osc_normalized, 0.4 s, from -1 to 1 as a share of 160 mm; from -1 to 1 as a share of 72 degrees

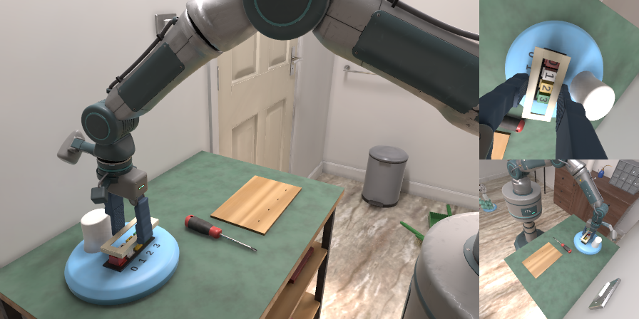R 656 334 91, 9 3 -100, 91 41 9, 52. Base. Camera 29 568 551, 67 -61 -43, -67 -74 1

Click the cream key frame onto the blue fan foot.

[-0.002, 0.032, -0.020, 0.000, 0.001, 0.002, 0.07, 0.000, 0.000, 0.000]
